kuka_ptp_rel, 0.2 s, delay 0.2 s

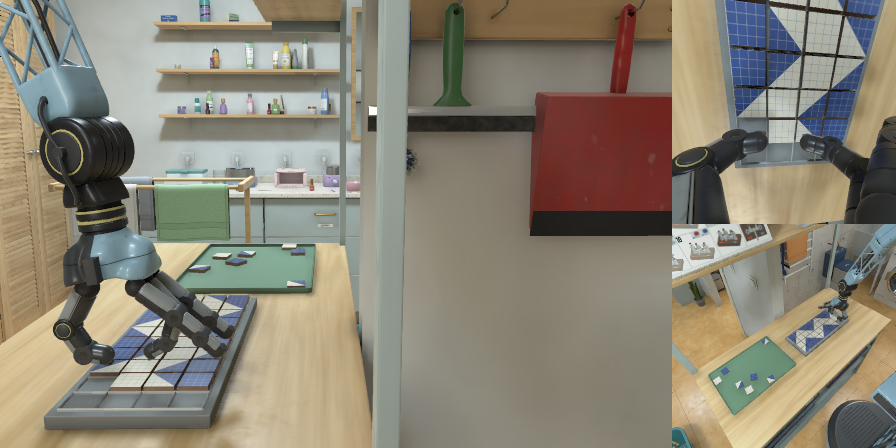R joints 20 50 6 108 -5 17 -18, 697 -165 55, 12 1 -99, 99 12 12, 38, tips 0 -32 158, 30 124 157, 0 30 160, -30 123 158. Torso joints 665. Camera 1041 -839 364, -10 98 -18, 99 10 0

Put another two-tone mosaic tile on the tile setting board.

PTP_REL {A1 -4.89, A2 -1.21, A3 -1.14, A4 1.58, A5 1.19, A6 -0.19, A7 3.68}
GRIP(38.5)
SET_index({index_x 0.0, index_y 1.6, index_z -1.6})
